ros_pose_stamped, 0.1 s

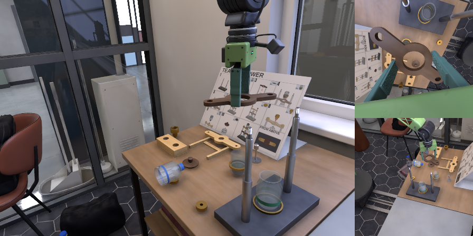R 1050 -81 270, 0 0 -100, -89 -46 -1, 78. Base. Camera 625 -455 445, 49 79 -37, 83 -55 -8
pose: {position: {x: 1.0503, y: -0.0815, z: 0.2697}, orientation: {x: -0.854, y: 0.521, z: -0.001, w: 0.002}}
gripper: {position: 0.0783}
base: {forward: 0.0000, left: 0.0000, turn_left: 0.000}

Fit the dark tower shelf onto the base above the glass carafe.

pose: {position: {x: 1.0425, y: -0.1166, z: 0.2891}, orientation: {x: -0.890, y: 0.456, z: -0.001, w: 0.002}}
gripper: {position: 0.0692}
